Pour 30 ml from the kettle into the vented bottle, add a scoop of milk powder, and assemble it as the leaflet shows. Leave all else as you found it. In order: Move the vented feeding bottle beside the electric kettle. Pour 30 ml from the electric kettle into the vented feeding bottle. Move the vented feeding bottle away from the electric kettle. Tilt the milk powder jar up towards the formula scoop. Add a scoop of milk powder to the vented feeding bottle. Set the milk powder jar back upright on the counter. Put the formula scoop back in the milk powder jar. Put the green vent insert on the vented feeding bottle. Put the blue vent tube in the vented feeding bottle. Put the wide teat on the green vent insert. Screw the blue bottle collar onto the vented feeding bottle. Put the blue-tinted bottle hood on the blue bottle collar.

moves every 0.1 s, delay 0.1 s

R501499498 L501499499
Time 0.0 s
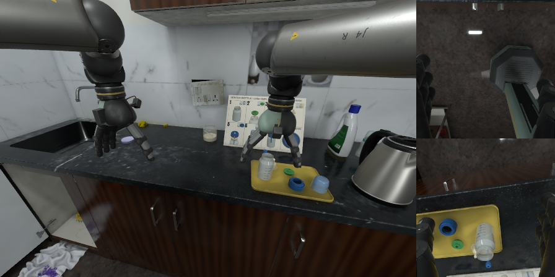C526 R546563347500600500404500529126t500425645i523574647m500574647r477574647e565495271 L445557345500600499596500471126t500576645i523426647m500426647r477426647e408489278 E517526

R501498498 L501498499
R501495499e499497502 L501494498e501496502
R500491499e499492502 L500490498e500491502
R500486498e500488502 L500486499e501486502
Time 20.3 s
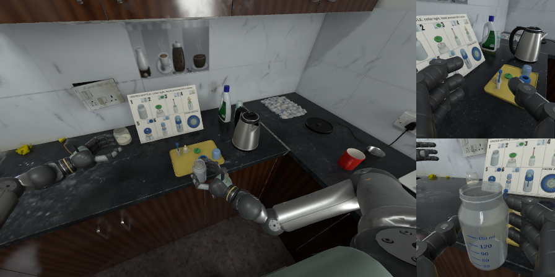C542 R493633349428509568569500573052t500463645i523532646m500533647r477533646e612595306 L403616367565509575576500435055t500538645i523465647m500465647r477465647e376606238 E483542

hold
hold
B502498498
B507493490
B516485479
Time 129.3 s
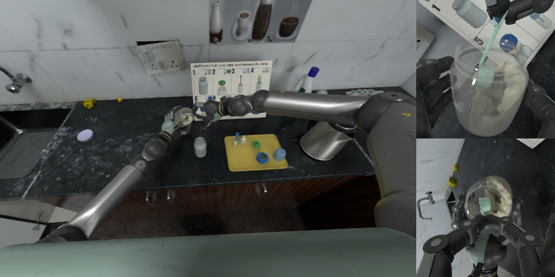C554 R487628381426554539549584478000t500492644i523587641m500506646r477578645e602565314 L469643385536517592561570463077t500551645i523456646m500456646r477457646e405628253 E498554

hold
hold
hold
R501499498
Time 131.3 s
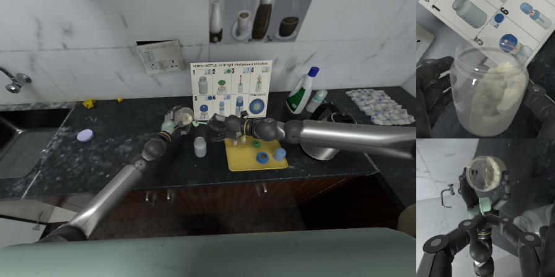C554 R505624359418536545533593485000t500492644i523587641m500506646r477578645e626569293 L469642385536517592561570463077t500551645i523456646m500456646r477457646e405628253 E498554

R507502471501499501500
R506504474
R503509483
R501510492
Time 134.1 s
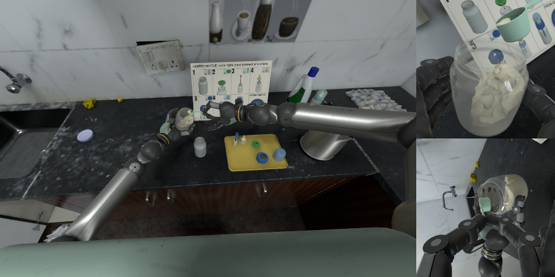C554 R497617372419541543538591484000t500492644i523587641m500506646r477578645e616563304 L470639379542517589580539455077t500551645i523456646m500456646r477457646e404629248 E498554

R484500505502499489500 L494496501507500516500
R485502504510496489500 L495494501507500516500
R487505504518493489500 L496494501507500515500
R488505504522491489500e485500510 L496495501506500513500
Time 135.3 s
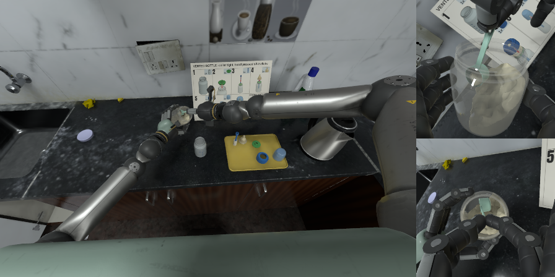C554 R483622378432549554573541555000t500492644i523587641m500506646r477578645e599556317 L467636381536518592560571463077t500551645i523456646m500456646r477457646e401627249 E498554

R493502502515490480500
R493503502508490480500
R494503502501490479500
R495502501495488480500
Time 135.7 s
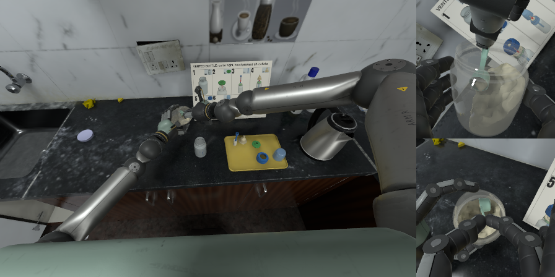C554 R479624379438556555570506571000t500492644i523587641m500506646r477578645e590549320 L467636381536518592560571463077t500551645i523456646m500456646r477457646e401627249 E498554

R496502501491486485500
R498501500487483493500
R500500499484481501500
R501499500484485506500
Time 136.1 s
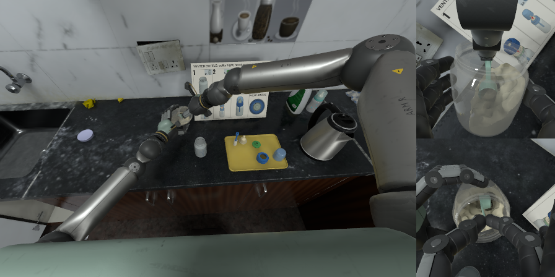C554 R478626379443574534553502585000t500492644i523587641m500506646r477578645e581541323 L467636381536517592560571463077t500551645i523456646m500456646r477457646e401627250 E498554

R501500499484493509500
R500500498483507507500
R501499499483518503500
R501498498483522502500
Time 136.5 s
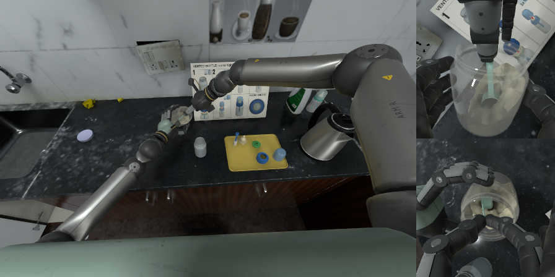C554 R477626379433573511548532582000t500492644i523587641m500506646r477578645e580546323 L467636381536518592560571463077t500551645i523456646m500456646r477457646e401627249 E498554

R501499498483523502500
R502500499483522503500
R502500499483522504500
R502501499483523505500
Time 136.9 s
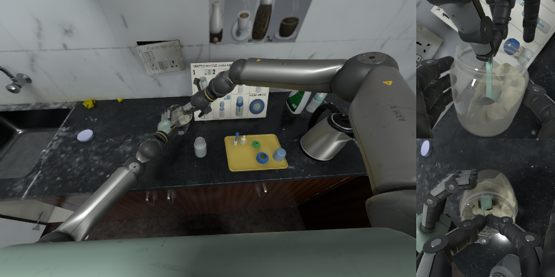C554 R478626379434574514567550555000t500492644i523587641m500506646r477578645e582549323 L467636381536518592560571463077t500551645i523456646m500456646r477457646e401627249 E498554

R502500499483523506500
R503500498484522508500
R502500497485521510500
R503501498485520512500
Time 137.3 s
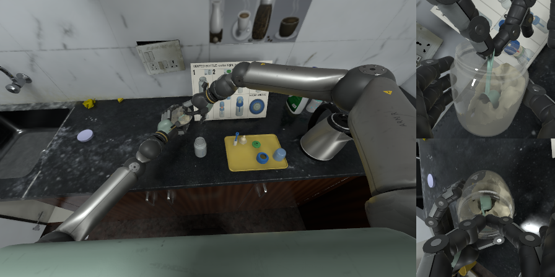C554 R478626379432572518574566514000t500492644i523587641m500506646r477578645e586555322 L467636381536518592560571463077t500551645i523456646m500456646r477457646e401627249 E498554

R504501497487520514500
R504500496494517514500
R505498494500513513500
R505497493505511512500
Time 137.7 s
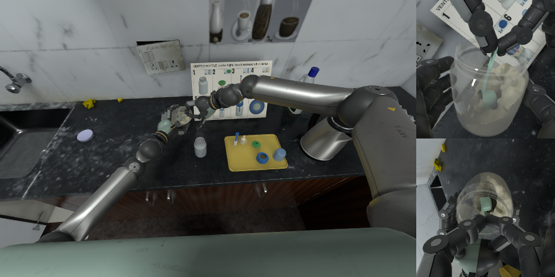C554 R480627378426561527559579482000t500492644i523587641m500506646r477578645e595566317 L467636381536518592560571463077t500551645i523456646m500456646r477457646e401627249 E498554

R506496493508509511500
R507496495506505507500
R509494497503502504500
R509494497502501503500
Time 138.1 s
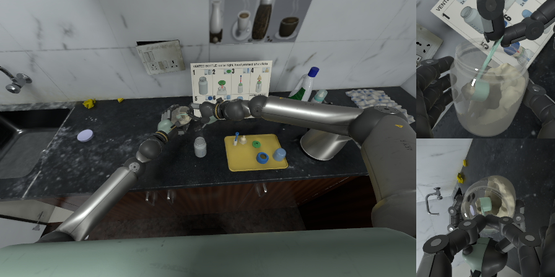C554 R482625377422547541544588482000t500492644i523587641m500506646r477578645e603574311 L467636381536517592560571463077t500551645i523456646m500456646r477457646e401627250 E498554

R509494497501500502500e508497496
R509495498
R506495497501500501500
R504497498
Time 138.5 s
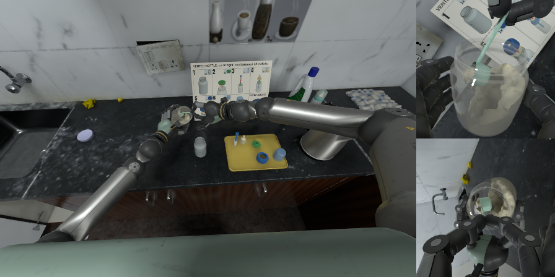C554 R486623376421544542541590483000t500492644i523587641m500506646r477578645e607572309 L467636381536518592560571463077t500551645i523456646m500456646r477457646e401627250 E498554

hold
hold
hold
hold
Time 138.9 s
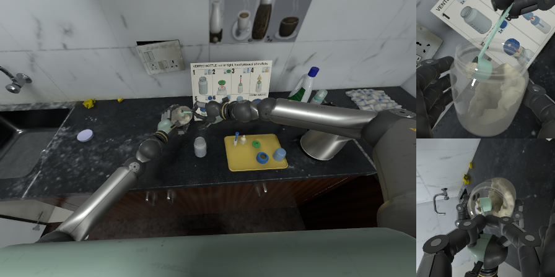C554 R487622376421544543540590483000t500492644i523587641m500506646r477578645e608572308 L467636381536518592560571463077t500551645i523456646m500456646r477457646e401627250 E498554

hold
R502499498500500501500
R504500498
R506500497500499502500
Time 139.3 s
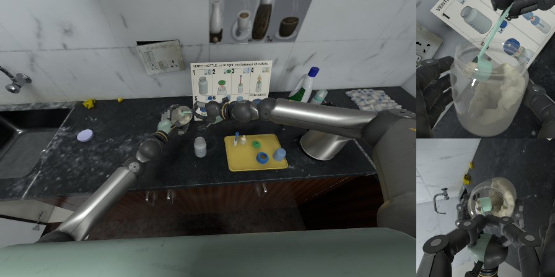C554 R487622376421543543540590483000t500492644i523587641m500506646r477578645e609573308 L467636381536518592560571463077t500551645i523456646m500456646r477457646e401627250 E498554

R508499496500499502500
R510498496500499503500
R511497495501499504500
R511496494502500504500
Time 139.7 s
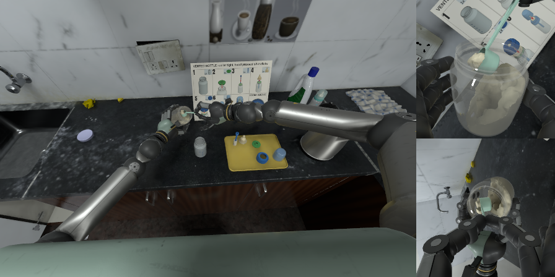C554 R491622375418540542536592484000t500492644i523587641m500506646r477578645e613574304 L467636381536518592560571463077t500551645i523456646m500456646r477457646e401627250 E498554

R512495494502500504500
R513495494502500505500
R513495493502500506500
R513495491502500505500
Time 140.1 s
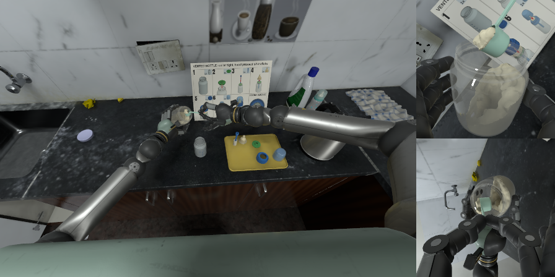C554 R496620373416534543531594486000t500492644i523587641m500506646r477578645e617575301 L467636381536518592560571463077t500551645i523456646m500456646r477457646e401627250 E498554

R513497488502500504500
R510500483
R508504479
R507505477
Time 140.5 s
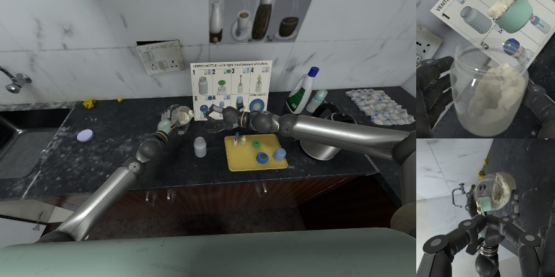C554 R501620368415528544526596488000t500492644i523587641m500506646r477578645e622576295 L467636381536518592560571463077t500551645i523456646m500456646r477457646e400627250 E498554

R506506477500500499500
R507506477
R507505477
R507506476500500499500e508497490
